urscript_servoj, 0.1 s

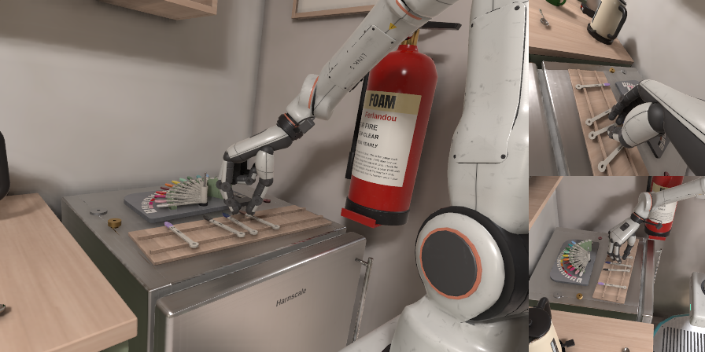R joints 18 4 120 32 54 -105, 547 -21 66, 0 1 -100, 74 68 0, 12, tips 21 50 177, 34 83 178, 9 84 178, -14 57 94, -30 55 84. Torso joints 432. Base. Camera -49 430 321, 74 -63 -24, -62 -78 11
servoj([0.3109, 0.0631, 2.0990, 0.5635, 0.9495, -1.8301])
rq_move(232)
set_thumb([0.021, 0.050, 0.177])
set_index([0.034, 0.083, 0.178])
set_middle([0.009, 0.084, 0.178])
set_ring([-0.014, 0.057, 0.094])
set_little([-0.030, 0.055, 0.084])
set_torso([0.432])
set_base([0.000, 0.000, 0.0000])

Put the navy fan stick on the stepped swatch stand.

servoj([0.3287, 0.1650, 1.9739, 0.4406, 1.1973, -2.1051])
set_middle([0.008, 0.083, 0.178])
set_base([0.000, 0.000, -0.0001])
